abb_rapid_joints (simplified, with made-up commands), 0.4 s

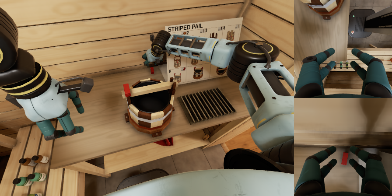R joints 87 33 -99 71 -114 53 -43, 693 -201 899, 56 1 -83, 2 -100 0, 31, tips 19 -24 131, 19 24 131, -19 24 131, -19 -24 131. L joints 143 46 -113 132 127 -82 76, 307 129 1071, 0 0 -100, -100 0 0, 39, tips 18 28 131, 19 -27 131, -19 -28 131, -19 27 131. Torso joints 672. Base. Head -15 54. Camera 124 -19 1362, 56 -15 -81, -26 -96 0
T_ROB_R: MoveAbsJ [86.9,33.3,-99.5,70.9,-113.6,52.6,-43.1], v10, fine, tool0;
T_ROB_R: g_MoveTo 31.5;
T_ROB_R: Set_thumb [18.7,-23.7,131.0];
T_ROB_R: Set_index [18.6,24.0,131.2];
T_ROB_R: Set_middle [-18.6,23.6,131.4];
T_ROB_R: Set_ring [-18.6,-24.0,131.5];
T_ROB_L: MoveAbsJ [142.6,46.3,-112.6,132.0,127.5,-81.6,75.5], v10, fine, tool0;
T_ROB_L: g_MoveTo 38.8;
T_ROB_L: Set_thumb [18.5,27.7,130.7];
T_ROB_L: Set_index [18.6,-27.4,131.1];
T_ROB_L: Set_middle [-18.6,-27.5,130.9];
T_ROB_L: Set_ring [-18.6,27.2,130.9];
Set_torso [672.2];
Set_base [0.0,0.0,0.0];
Set_head [-15.3,54.3];

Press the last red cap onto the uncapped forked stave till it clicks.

T_ROB_R: MoveAbsJ [84.0,32.7,-100.3,68.4,-116.6,47.8,-42.2], v80, fine, tool0;
T_ROB_R: Set_thumb [18.7,-23.7,130.5];
T_ROB_R: Set_index [18.6,23.9,131.2];
T_ROB_R: Set_middle [-18.6,23.5,131.5];
T_ROB_R: Set_ring [-18.6,-23.9,131.5];
T_ROB_L: g_MoveTo 39.1;
T_ROB_L: Set_index [18.6,-27.5,131.0];
T_ROB_L: Set_middle [-18.6,-27.6,130.9];
T_ROB_L: Set_ring [-18.6,27.7,130.9];
Set_base [-0.1,-0.2,0.0];
